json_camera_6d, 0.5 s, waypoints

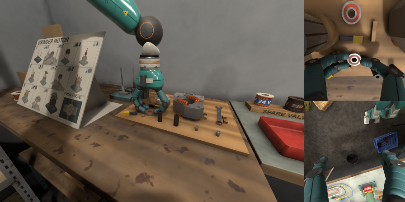R 393 78 -186, 0 92 39, -72 -27 64, 126, tips 0 -75 146, 12 74 147, -12 74 147. L -6 39 370, 0 92 39, 87 18 -45, 23, tips 0 21 130, 12 -19 131, -12 -19 131. Base. Head 44 23. Camera 195, 0 -92 -38
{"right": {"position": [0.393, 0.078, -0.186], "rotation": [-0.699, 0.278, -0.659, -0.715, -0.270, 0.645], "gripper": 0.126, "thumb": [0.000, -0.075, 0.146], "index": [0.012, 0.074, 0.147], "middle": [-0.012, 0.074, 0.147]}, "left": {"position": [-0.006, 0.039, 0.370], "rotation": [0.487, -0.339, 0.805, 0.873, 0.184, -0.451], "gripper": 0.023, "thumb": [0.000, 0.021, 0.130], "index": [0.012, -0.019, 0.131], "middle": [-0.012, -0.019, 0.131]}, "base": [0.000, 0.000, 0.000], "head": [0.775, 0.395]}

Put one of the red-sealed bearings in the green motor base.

{"right": {"position": [0.393, 0.078, -0.186], "rotation": [-0.699, 0.278, -0.659, -0.715, -0.270, 0.645], "gripper": 0.126, "thumb": [0.000, -0.075, 0.146], "index": [0.012, 0.074, 0.147], "middle": [-0.012, 0.074, 0.147]}, "left": {"position": [-0.007, -0.015, 0.347], "rotation": [0.487, -0.339, 0.805, 0.873, 0.184, -0.451], "gripper": 0.009, "thumb": [0.000, 0.015, 0.127], "index": [0.012, -0.014, 0.129], "middle": [-0.012, -0.014, 0.129]}, "base": [0.000, 0.000, 0.000], "head": [0.775, 0.394]}
